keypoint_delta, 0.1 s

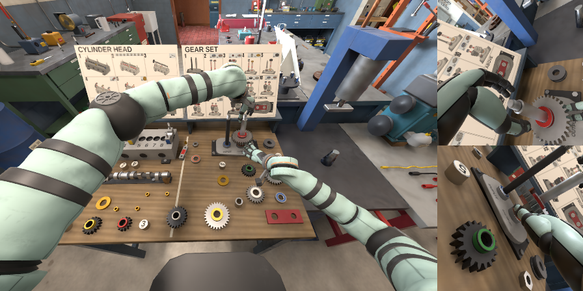R 158 530 371, 4 96 27, -38 -24 89, 26, tips 46 87 63, 22 118 85, 3 133 80. L 106 358 472, 0 100 0, -63 0 -78, 51, tips 13 -7 104, 20 -71 105, 6 -71 105. Base. Head -1 41. Camera 549, 0 75 66, 100 0 0

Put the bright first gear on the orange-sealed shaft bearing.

R500515499501501496498498504i501503496m501501499 L499500500503500504498500497t500500500i500500500m500500500 B500500500
